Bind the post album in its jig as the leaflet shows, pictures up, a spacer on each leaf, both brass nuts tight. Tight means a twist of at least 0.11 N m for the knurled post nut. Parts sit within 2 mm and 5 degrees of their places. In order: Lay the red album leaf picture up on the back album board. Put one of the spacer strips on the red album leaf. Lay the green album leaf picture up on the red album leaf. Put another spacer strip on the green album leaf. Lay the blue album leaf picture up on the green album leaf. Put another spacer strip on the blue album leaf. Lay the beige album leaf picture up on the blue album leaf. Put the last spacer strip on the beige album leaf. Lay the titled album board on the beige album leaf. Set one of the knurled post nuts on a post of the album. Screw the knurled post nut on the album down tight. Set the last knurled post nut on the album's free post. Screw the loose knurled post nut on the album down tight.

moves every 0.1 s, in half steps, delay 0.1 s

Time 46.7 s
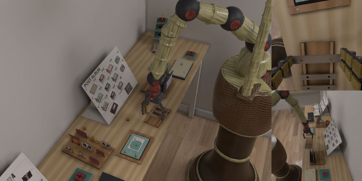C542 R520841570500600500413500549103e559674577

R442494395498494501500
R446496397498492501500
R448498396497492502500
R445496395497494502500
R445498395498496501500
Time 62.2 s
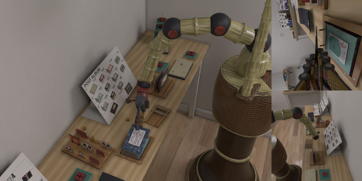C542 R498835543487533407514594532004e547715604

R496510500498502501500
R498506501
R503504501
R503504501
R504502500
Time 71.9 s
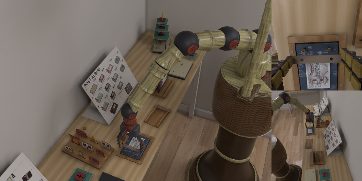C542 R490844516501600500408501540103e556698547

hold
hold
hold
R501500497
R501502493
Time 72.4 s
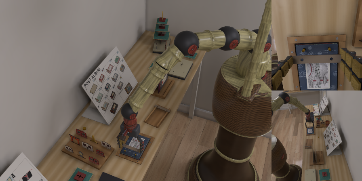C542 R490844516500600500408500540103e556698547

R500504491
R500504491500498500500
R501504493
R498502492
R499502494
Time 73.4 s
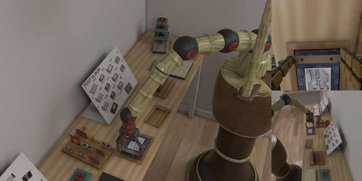C542 R489848513500600500408500539103e555704545

R503508501
R503508501
R503508501
R503506501
hold
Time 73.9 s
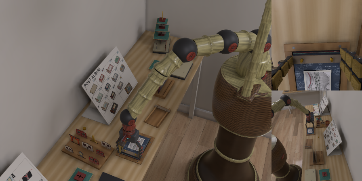C542 R488851513500600500408500540103e555706545

hold
hold
hold
R504498500500500500510
R504498500500500500508
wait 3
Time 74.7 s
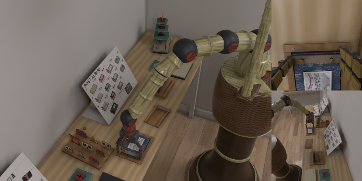C542 R488852513500600500408500540103e555707545

hold
hold
hold
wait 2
R504494502
hold
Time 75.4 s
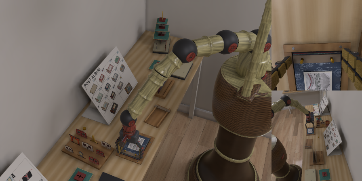C542 R489852512500600500408500540111e555707545

hold
hold
R503462501
R503424501
R502388499
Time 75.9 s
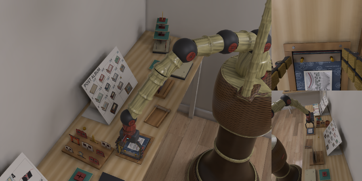C542 R489850513501600500408500540111e555705545

R506378503500500500497
R506370515497500502500
R512376533494500501491
R523402565486500503500
R533432594479500507484
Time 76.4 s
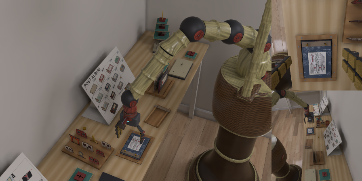C542 R490820516498600497408499540110e562679551

R540464615475500509500
R543484620474500510490
R543496620475502509500
R541496617475502509488
R542496614474500510500
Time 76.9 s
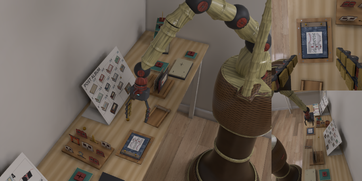C542 R499811544489597476408499540087e569660574

R544496618474500510488
R544496622475500512500
R543494620473500513488
R543496620472500511500
R542496619474500510488
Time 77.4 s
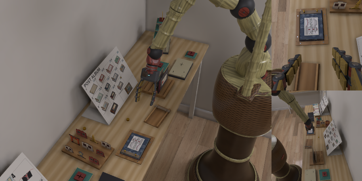C542 R510811575479586454409499541068e573658602

R542496619475500512500
R542496619475500512488
R543496620474500510500
R543498620474500510488
R543496620474500510500
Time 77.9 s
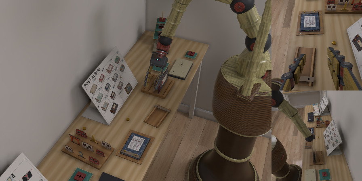C542 R520810607470570435409499541049e579666633

R543496620474500510489
R543496620474500510500
R542498619472500511488
R542498619472500511500
R541498621475500512489
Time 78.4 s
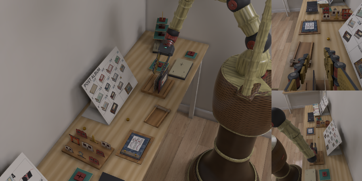C542 R531810639464549421409500541031e588681662

R540506620476500511500
R540518615477500508496
R534540596482498505500
R526558575489498504500
R518560547
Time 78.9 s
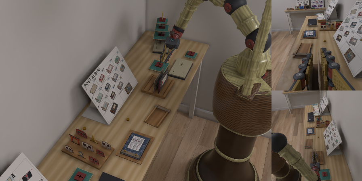C542 R542814670460528413409500541019e599705683

R510552526
R503530510
hold
hold
hold
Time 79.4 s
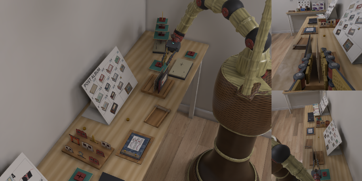C542 R545824678461525412409500541019e601720688

hold
hold
R498498497
R497498495
R497498495
hold
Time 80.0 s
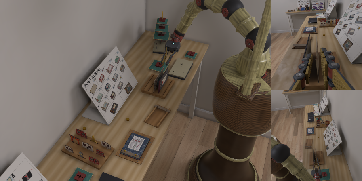C542 R544825677461526412409500541019e601720687

hold
R500498496
R498510488
R493524476501498502500
R491534468
R488536467
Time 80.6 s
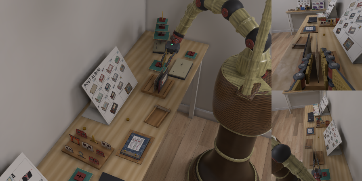C542 R543827675461526412408500540019e600722687

R488534467
R490532471
R492528474
R494520481
R496508489
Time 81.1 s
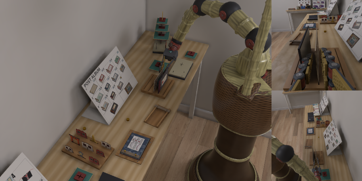C542 R540837668461525411408500540019e596729685

hold
hold
R501498497500500500482
R501498497
hold
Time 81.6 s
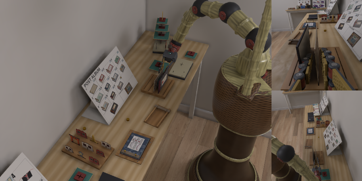C542 R540838667461526411408500540019e596730684

hold
hold
hold
hold
hold
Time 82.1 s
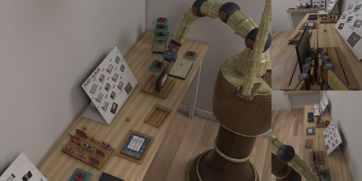C542 R539839667461525411408500540005e596730684

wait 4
R503496498
hold
hold
hold
R502478496
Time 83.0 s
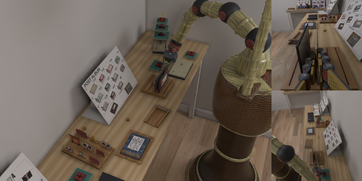C542 R540839667461525412408499540004e596730684

R502456496
R502434499
R502420499
R501402497499500498500
R499390489498500497500
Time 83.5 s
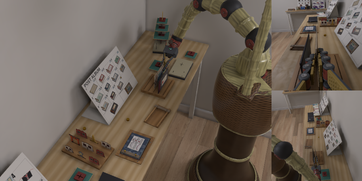C542 R540827667461526412409500540004e596718684

R499394462496500489500
R497412430492500477500
R496452399487502466500
R495488381484504461500
R496510376483504459500
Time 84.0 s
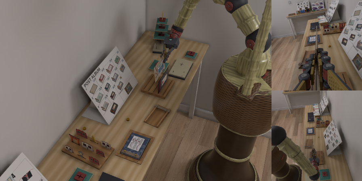C542 R539805655463528411411516542004e595694675

R495516378486504460500
R495518378488506459500
R490518377490506458500
R484518378489506456500
R477520382489506456500
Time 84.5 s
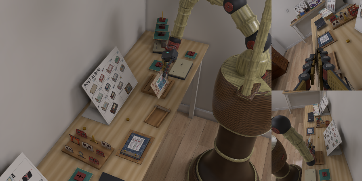C542 R537809623470530409426552542004e583690662

R469520384489508456500
R463520386491508457500
R457520389491508457500
R452520391491508457500
R443518396491508457500
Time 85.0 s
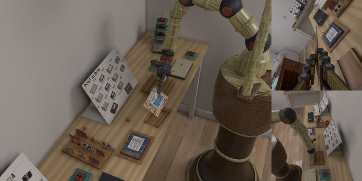C542 R528815592477532408455580539004e568692643

R438518399491508457500
R436518400492510458500
R436520400492510458500
R435524401493508460500
R438530404495508464500
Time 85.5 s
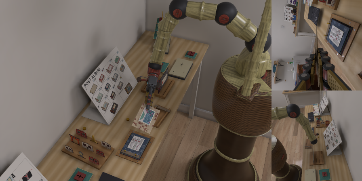C542 R511821565484533407492594534004e555699621

R450540416497508474500
R465548430498506485500
R479546450499504494500
R487538466
R496520484500502500500
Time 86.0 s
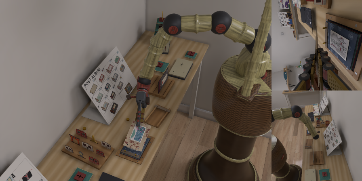C542 R499832545488533406513594532004e548712606

R502506495
hold
hold
hold
hold
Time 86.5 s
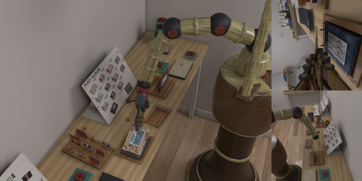C542 R498835543487533407514594532004e547715604

R504498502
hold
R504496502
hold
hold
R496504500498500501500
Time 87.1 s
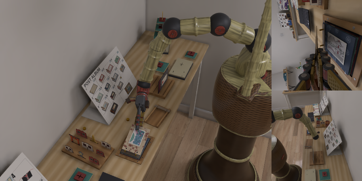C542 R499835543487533407514594532004e547715604

R491510500497502502500
R496512500
R500506500
R503504501
R503502501
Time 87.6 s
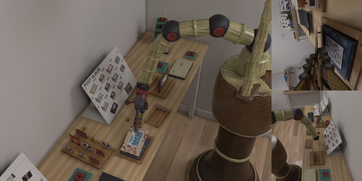C542 R497838543486532406513594530004e547719604

R504502500
hold
R503500498
R502500499
R502504499
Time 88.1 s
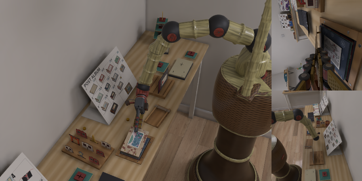C542 R497839543486532406514594530004e546720604

R502506499
R502506499
hold
hold
R503494498
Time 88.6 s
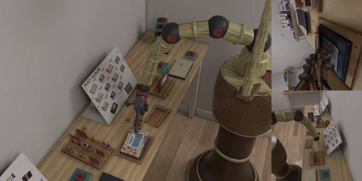C542 R497841543486532406514594530004e546722604

R503494498500500500516
hold
hold
hold
hold
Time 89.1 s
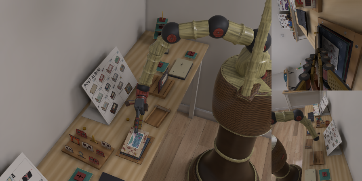C542 R497841543486532406514594530005e546722604

hold
hold
hold
R503498501503500501500
R505502504512504500500
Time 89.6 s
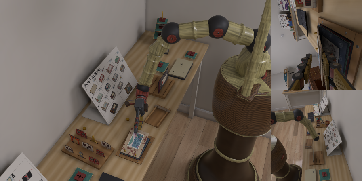C542 R497841543487532406514594530022e546722604

R504504507523508496500
R505504509529510495500
R505504509530510497500
R507506508530510497500
R504506507531512494500
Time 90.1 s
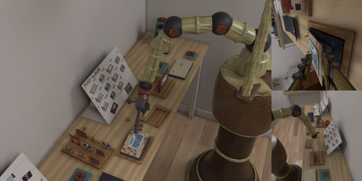C542 R497843544481551416519586548022e548711601

R505506504531510494500
R505504504530510497500
R505504504530510497500
R505502504530510497500
R505500502523508496500
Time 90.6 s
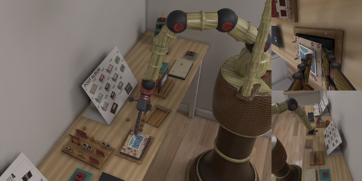C542 R498846546476572435528569566022e551698593

R505500502517504497500
R507500508
R508496514
R511494519500502500500
R511492519
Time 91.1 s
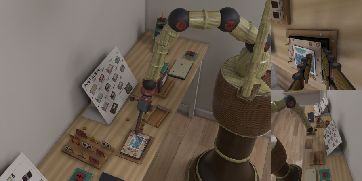C542 R499846548475579443531562572022e552694589

R509494511500500500500
hold
hold
R516476516510486506510
R531458538523470512527
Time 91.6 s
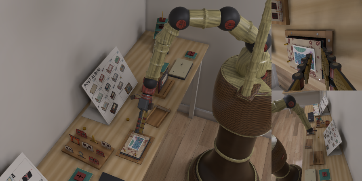C542 R500846550476579444531561573022e553693590

R544458558535454517500
R556476570543442519540
R558488578545434518540
R558494578543430515540
R561498578543428510540
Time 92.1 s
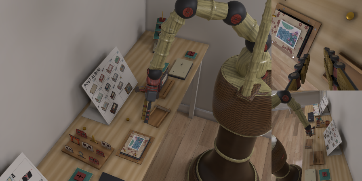C542 R512839566484592463483534592036e559679592

R560498577541430507540
R555496572536434503540
R551498565531440498540
R548500560528446496540
R548502556523454496539
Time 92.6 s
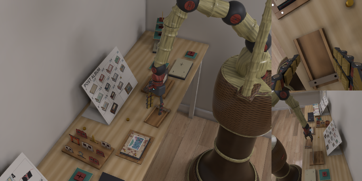C542 R525839584495599487432506573081e561671594

R547502554519460496500
R544504553516466496500
R542508550510480497500
R534510540
R520504523502498499500
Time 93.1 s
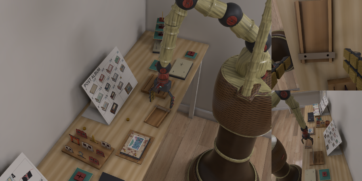C542 R535841598500600499414500551115e560670597

hold
hold
R501526497
R500552496500500500497
R503558498
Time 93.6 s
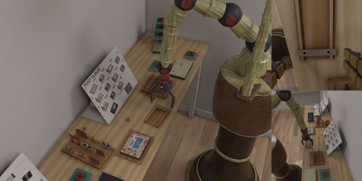C542 R536847599500600500414500551115e557676598

R500542500500500500497
R503520501
R504504500
hold
R504496500501500502478
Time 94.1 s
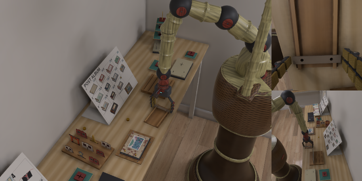C542 R536853599501600500414501551112e554681598

Re489506501
hold
hold
hold
hold
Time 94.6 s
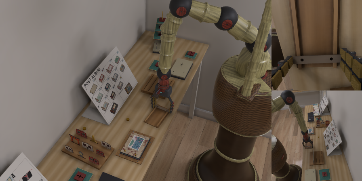C542 R536853599500600500414500551103e554681598

hold
hold
R501472497
R496448489
R480436461500498500500
R465442430
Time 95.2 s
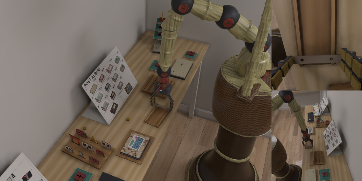C542 R535847597500600500414500551103e556676597

R448460405500496500500
R440482391500494500500
R438494388497494499500
R440496387497494499500
R441496388498494501500
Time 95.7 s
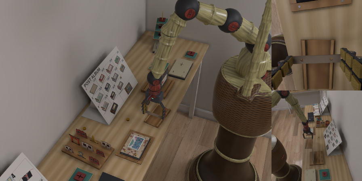C542 R520840571501600501412500547103e558673579

R441496388
R440496387498496504500
R440496387497494502500
R440498387498494501500
R439500389498496501500
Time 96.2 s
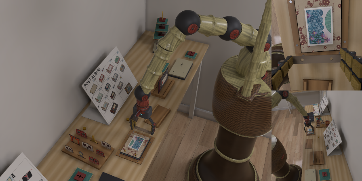C542 R504840541501600501410500543103e558681561

R443502396499496503500
R453506409
R464510428497498502500
R475512448497498502500
R488508475
